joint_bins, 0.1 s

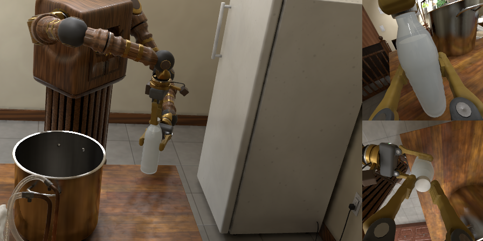R joints 114 32 59 86 111 74 -152, 534 -195 239, 0 0 -100, 32 -95 0, 28. L joints 46 2 111 62 -26 -18 68, 537 -199 141, 32 -95 0, -95 -32 1, 57. Torso joints 581. Camera 1397 -1579 1076, -43 78 -45, 83 54 14

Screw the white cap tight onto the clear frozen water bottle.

130 126 125 127 130 127 156 49 128 128 128 128 128 128 128 117 128
